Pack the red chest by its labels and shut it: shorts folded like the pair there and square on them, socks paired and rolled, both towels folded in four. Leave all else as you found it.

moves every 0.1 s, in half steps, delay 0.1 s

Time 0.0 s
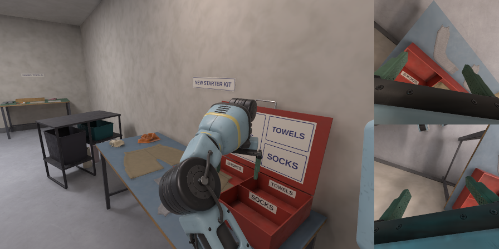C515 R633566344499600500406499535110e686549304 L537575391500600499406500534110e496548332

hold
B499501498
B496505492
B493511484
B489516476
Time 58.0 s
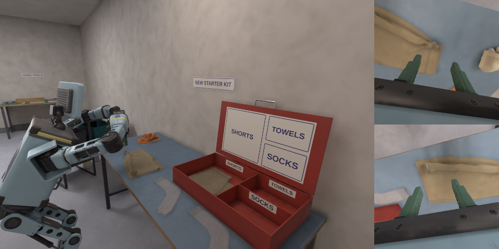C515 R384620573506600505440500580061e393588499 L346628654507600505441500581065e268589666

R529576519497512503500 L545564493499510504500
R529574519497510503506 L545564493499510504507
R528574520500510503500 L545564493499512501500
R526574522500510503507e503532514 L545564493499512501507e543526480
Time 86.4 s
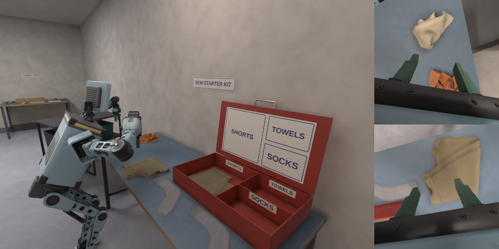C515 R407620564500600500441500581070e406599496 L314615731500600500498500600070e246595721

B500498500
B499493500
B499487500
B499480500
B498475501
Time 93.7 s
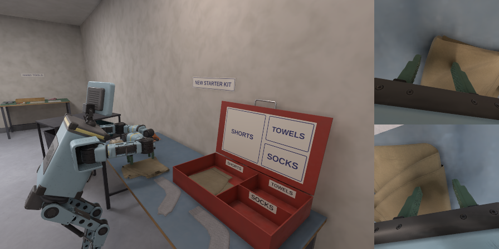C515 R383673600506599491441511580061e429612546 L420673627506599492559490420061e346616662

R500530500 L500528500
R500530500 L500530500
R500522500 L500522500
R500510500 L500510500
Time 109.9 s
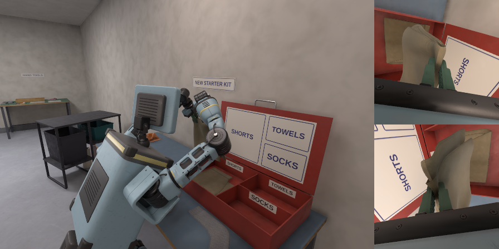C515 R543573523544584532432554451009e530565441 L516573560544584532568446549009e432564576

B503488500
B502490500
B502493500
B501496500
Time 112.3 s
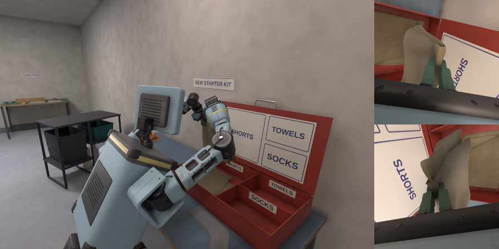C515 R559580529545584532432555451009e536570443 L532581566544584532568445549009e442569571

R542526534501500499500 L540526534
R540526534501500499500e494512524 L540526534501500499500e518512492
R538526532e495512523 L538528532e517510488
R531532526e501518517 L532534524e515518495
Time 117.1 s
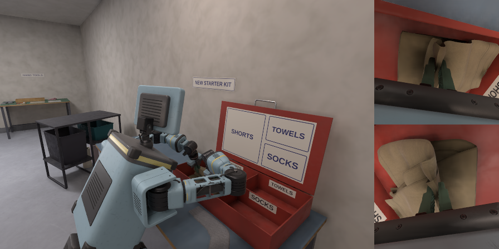C515 R546666521527594520424534445009e551610436 L519666558527594520576466556009e439609588

hold
hold
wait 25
R490502493499500501500 L493502493499500501500
R482504487497500506500 L482506487496500504500
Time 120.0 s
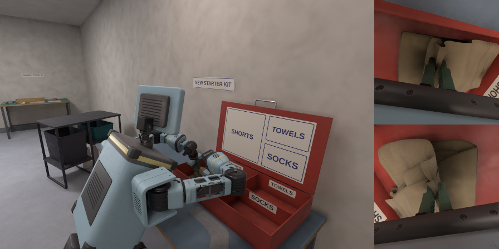C515 R546666521528594520424534445009e551610436 L519666558527594520576466556009e439609588

R480506484496500507500 L477506484496500507500
R480506484495500506500 L478506485496500507500
R478506485495500506500 L480506484495500506500
R478506485496500507500 L478506485495500506500
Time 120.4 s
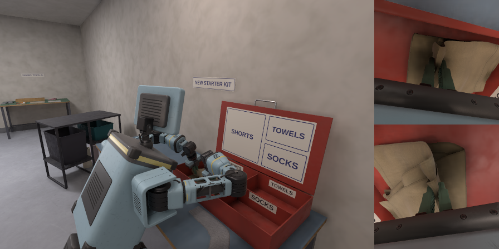C515 R542667518524596518423530444009e551611435 L515667555524596518577471557009e438609588

R481508485496500507500 L483506489496500507500
R484510488495500506500 L485510489496500507500
R487512491495500506500 L485512489496500507500
R486512492495500506500 L487512491495500506500
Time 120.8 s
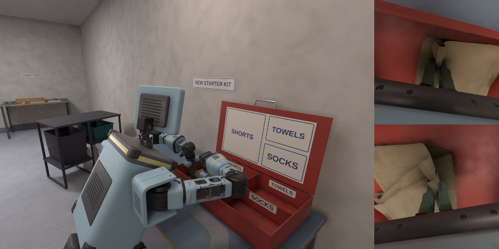C515 R538669515520597515422525443009e551612434 L511669552520597515578475557009e437610588

L491508495
hold
R499502499
hold
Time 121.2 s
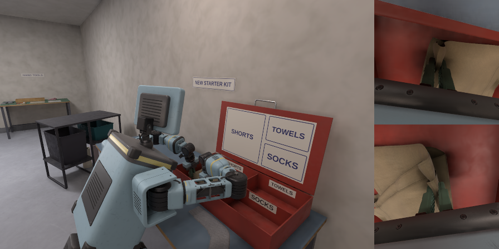C515 R536670514517598512421521442009e551613435 L509671550517598512579479558009e437611589

R499502499500500503500
R496504496496500507500 L497504497496500507500
R493506493492500512510 L493506493492500512510
R491506495491500513500 L491504495492500512500
R491504495491500510509 L493500496495500509500
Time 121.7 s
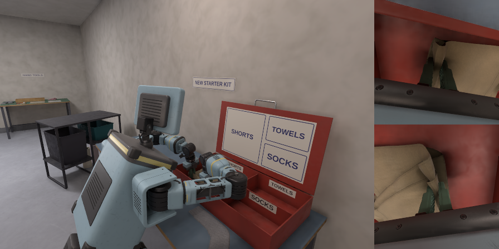C515 R535671513513599510421516442012e551613435 L508671550513599509580485559020e438612588

R493498496493500507500 L493500493495500509500
R494498495496500507510 L493500493493500507512e501494499
R493500493496500507500 L494500495495500506500
R494500495495500506511 L493500496496500507511
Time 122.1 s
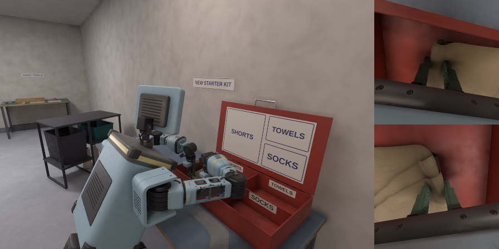C515 R534671512506600505420508441031e551614436 L507671548506600504580493559032e438612588

R493500496493500507500 L493502496495500509500
R493498496495500509500 L494498495493500507500
R490500493495500509500 L490498493496500507500
R487500491495500506500 L487498491496500507500
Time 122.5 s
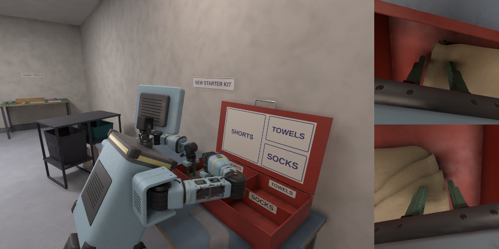C515 R532671511501600501420502441042e550614436 L505671548501600501580499559043e439612587

R485498489495500506500 L487498491493500507500
R487498491495500509500 L487498491493500507500
R487498491495500509500 L485498489495500509500
R487498491495500506500e500494503 L485500489495500509500
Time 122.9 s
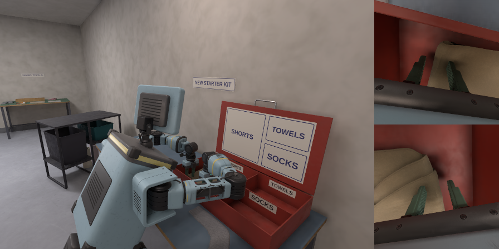C515 R529671509495600496420494441042e550615436 L502671546495600496580506559043e439612587

R485498489495500506500 L487500491496500507500
R487494491496500507500 L486494492496500507500
R493476493 L491476495497500503500
R497458497500500500500 L497458497500500497500
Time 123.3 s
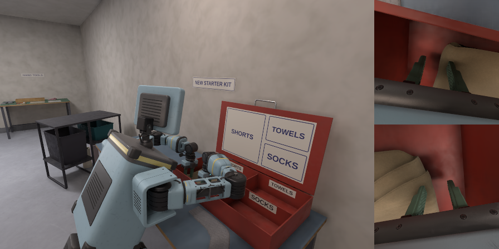C515 R526670507490599493420487441042e550614436 L499670543489599493580513559043e439613587

R500448500501500496500 L500450500503500497500
R500448500503500494500 L500448500503500497500e497464500
R500450500 L501448499503500497500
R500450500503500497500 L500448500503500497500
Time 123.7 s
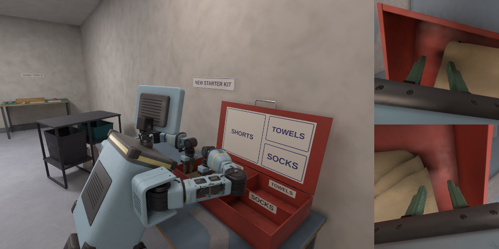C515 R526660506492599494420490441042e551609436 L499660543491599493580511559043e438607588

R500450500503500497500 L500450500503500497500
R500452500503500497500 L500454500503500497500
R500470500 L499472499
Re499490501 L500490500501500499500
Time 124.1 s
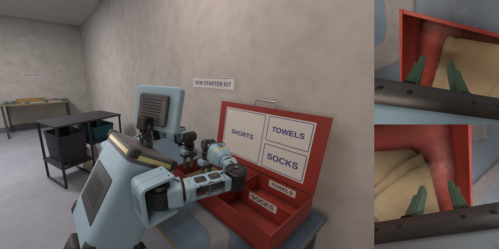C515 R526649506494600496420493441042e550604436 L499649543494600496580508559043e438601587

hold
hold
R500484492501516499504 L496484499499486499504
R499468483503532497508 L490468496500470497508
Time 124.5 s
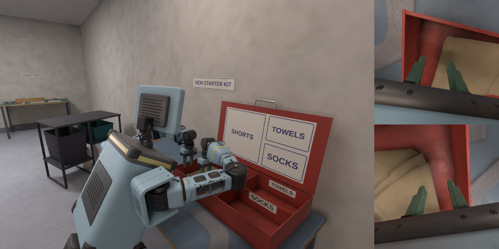C515 R526648506494600496420493441042e550603436 L499648543494600496580507559043e438601587

R499462480503536497500 L487462496501464496500
R499464480501534499504 L487464496500464497504
R501464482501534499500 L487464499501466499500e485470502
R501462482503536497504 L489462498501466499504
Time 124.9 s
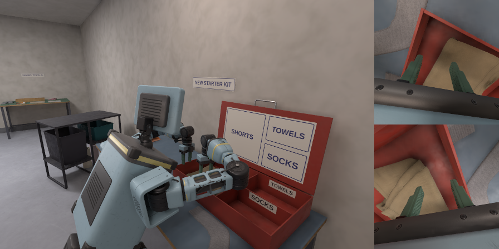C515 R526641503495600499409495460055e551599431 L497641542498600496566505575055e435597588

R498462482503536497500e498470479 L488462495500464497500
R499462483503536500505 L487464496500464497505
R499462483503534500500 L487462499501466496500
R501464482503534497504 L489462498501466499504
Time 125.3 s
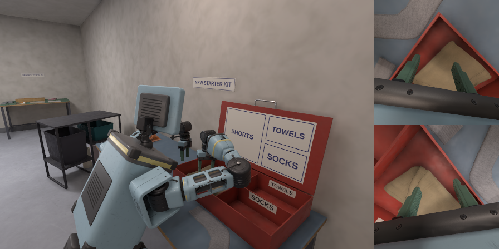C515 R526632498497600503401497489063e551593426 L494632541501600496540503592064e432591588

R499464480503536497500 L490462496501464499500
R499464480501536499504 L490464496501464496504
R501462482501534499500 L487464496501466496500
R501462482503534497504 L489462498500466497504
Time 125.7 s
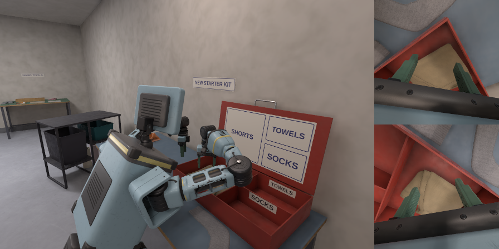C515 R526623494500600505401499516071e550588422 L492623541505600498514501599072e429585588

R501462482503534497500 L489464498500466497500e486466492
R499462480503534497504 L489464498501464499504e486466492
R498464482503536497500 L487462496501464499500
R499466483501534499500 L489464498500468497500
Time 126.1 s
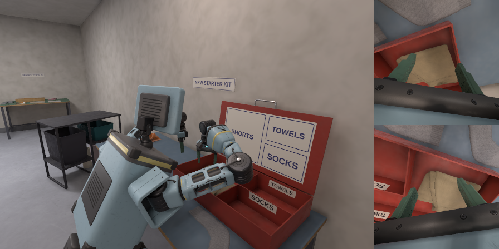C515 R526615490503600507409500542079e549583417 L489615540507600501487500599080e426579586

R501480490500520500500 L493480499500480497500
R500494497 L499494499
R500500500500500500500
L501500501
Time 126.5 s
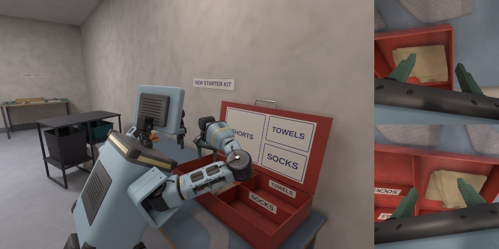C515 R526610488505600507417500556079e548580416 L487610540509600502471500596080e425575585

hold
hold
B497499500
B489494500
B479486500
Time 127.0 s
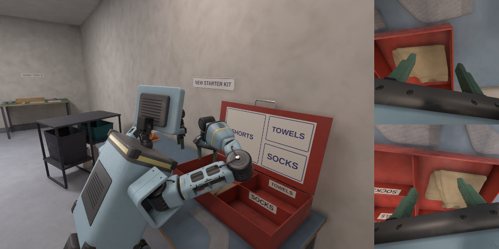C515 R526610487505600507417500556079e547580415 L487610540508600502472500596080e424575585

B468479500
B459474501
B452471501
B449468501
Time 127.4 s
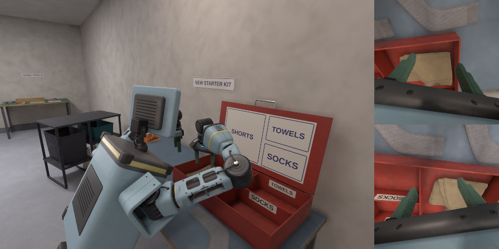C515 R520610473505600507417500556079e542580401 L482610526508600502472500596080e419575571

B448468500
B450469500
B454471501
B461475501
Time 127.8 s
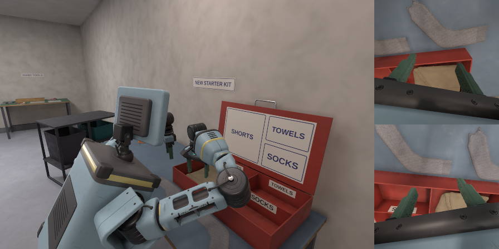C515 R510610448505600507417500555079e532580377 L471610500509600502471500596080e408575546

B469481500
B480488500
B491495500
hold
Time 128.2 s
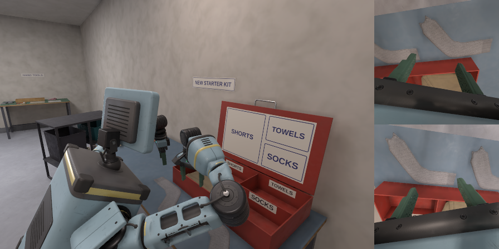C515 R503610432505600508417500555079e525580361 L464610484509600503471500596080e402575531

hold
hold
hold
hold
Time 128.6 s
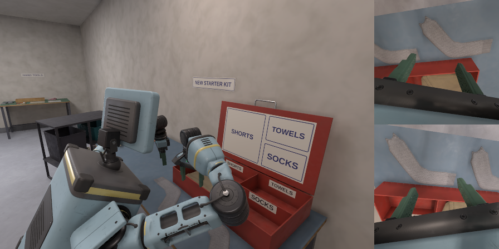C515 R503610433505600507417500555079e525580361 L465610485508600502471500596080e402575531

hold
hold
R515526484499494501496 L528526493501494496494
R530552468497488503490 L555550485504488493487
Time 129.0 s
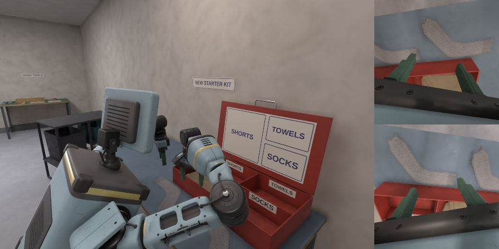C515 R503610433505600507417500555079e525580361 L465610485508600502471500596080e402575530

R538562462497488503500 L564560480504486493500
R538562462496488502496 L563560482504484493493
R534560463496486502500 L560560485502484491500
R533558465497486500494 L560558485504486490494e544514478
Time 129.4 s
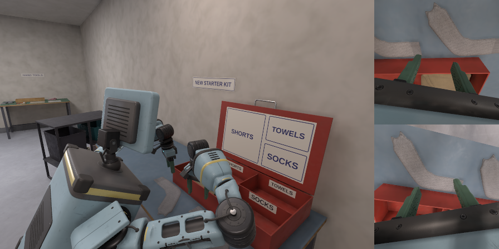C515 R511623425503600505412500548065e528589352 L477622481513599507461499592060e412579527

R534560463497488500500 L562558483505486491500
R535562462497488503495e497530453 L563558482504486493493
R535560462497488503500 L563558482502486491500
R535560462496488502496 L562558483504484490494
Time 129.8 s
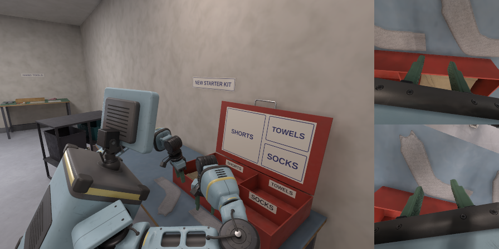C515 R518636417501600503408500539054e528598342 L491635478518598512451499587047e422583522

R534560463497486500500 L560560485504484490500
R533560465497488500500 L560560485502486491500
R523558475499494501500 L545556487503492494500
R512554487 L527552492e521522484
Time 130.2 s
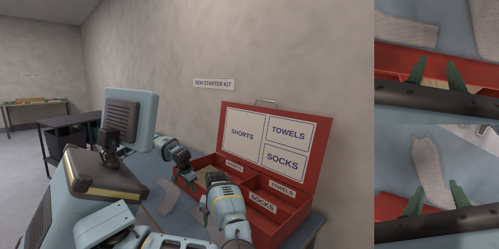C515 R525650409500600500404500529050e527605333 L505649475523596516441500581041e433590515

R505552491 L520552494
R505552491 L517554494500500500497
R508552491e497512494 L518552492
R508554491500500500497 L518554492
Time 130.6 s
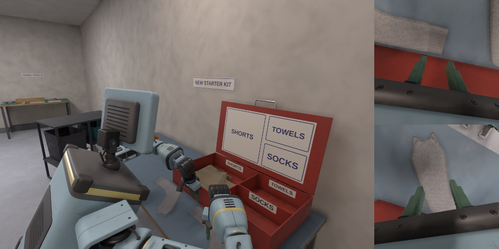C515 R528662406500600500404500529050e526610330 L510661473523596518440500580038e438596511

R508552491 L520552494
R505550491 L517550494e515526484
R503538494 L511538497e511518488
R501524499 L504524498e503512497
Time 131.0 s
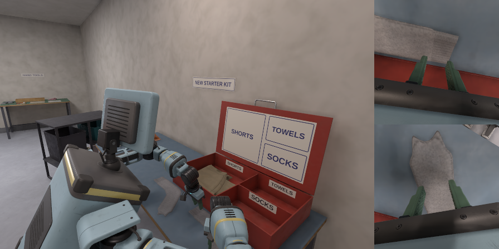C515 R529673404500600500404500529047e525613328 L514672471523596518440499580038e442603508

R500518500 L499520499e500508500
R499518501 L500518500
R499520501 L500518500
R500518500 L500518500
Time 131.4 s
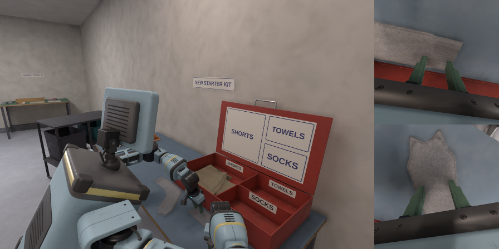C515 R529678404500600500404500529047e525615328 L514677471523596518440500580038e442605507

R500510500
L500504500
hold
hold
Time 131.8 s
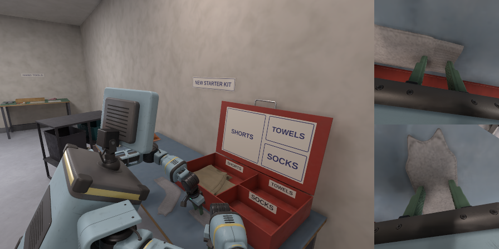C515 R529680404500600500404500529047e525615328 L514679471524596518440500580038e443607507

R499508499500500500494 L501504499500500500496
R500508500500500500490 L503504497500500500492
L503504497
R501508499499500501493 L504504498499500501496
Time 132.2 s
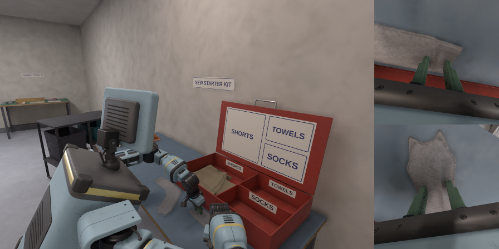C515 R529680404501600500404501529038e525615328 L515679471524595518440500580030e443607507

L506504497
R499508499499500501494 L504504496500500500496
L503504494
R499508499500500500494 L503504494500502500496
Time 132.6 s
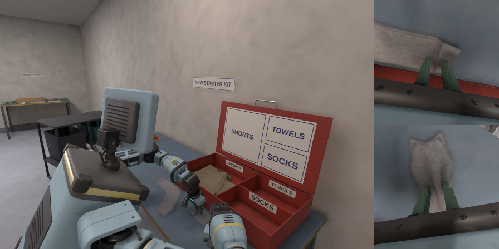C515 R529680404501600500404501529025e526615328 L515679470523596518440500580022e443607506

L504504496
R500508497500500503494 L504504496500500500496
L504504496
R500508497499500501493 L504504496499500501493
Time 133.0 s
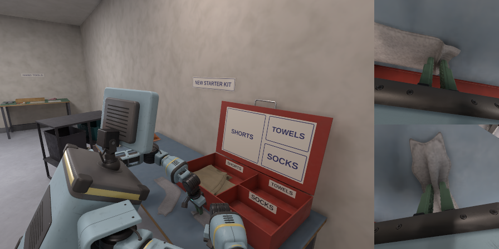C515 R529680404500600500404500529014e525616328 L516679469524595518441499581014e444607505

R500508497500500500493 L505504494499500501493
L507504493
R499508499499500501500 L504504493
hold
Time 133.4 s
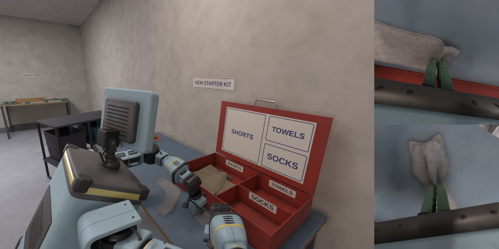C515 R529680404501600501404500529004e525616328 L517679468523596518441499581005e445607504

hold
R499506499 L501502499
R499496499 L500492497
R497482497 L497480497
R497472497500500500495 L499472499
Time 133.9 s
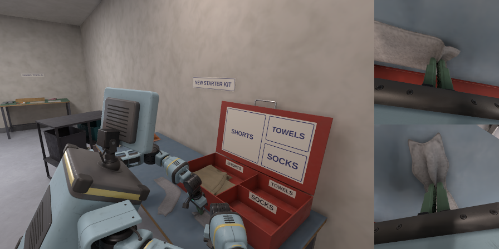C515 R529679404500600500404500529004e525615328 L517679468523596518441499581005e445607504

R497468497 L497472497
R499470499 L497472497
R499472499 L499472499
R499482499 L499484501
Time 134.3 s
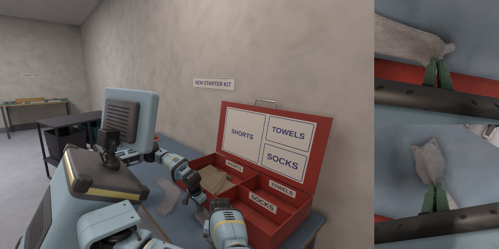C515 R529674403500600500404500529003e525613327 L516673467523596517441500581005e444604504

L499496501
hold
hold
hold
